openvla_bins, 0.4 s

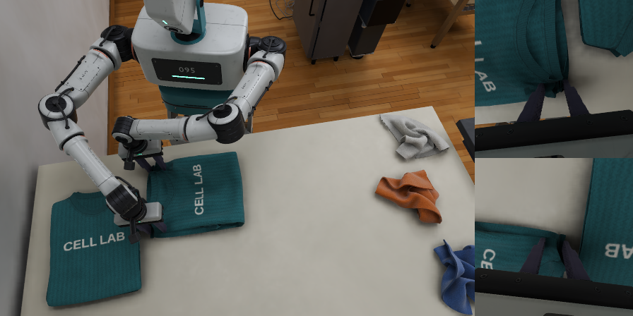R -262 228 1072, 12 47 87, -99 14 6, 39. L -285 34 1172, 13 44 89, -99 16 6, 41. Base. Camera 1871, -2 -46 -89

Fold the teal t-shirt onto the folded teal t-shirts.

131 128 129 127 127 128 59 131 128 128 128 127 128 61 128 128 128
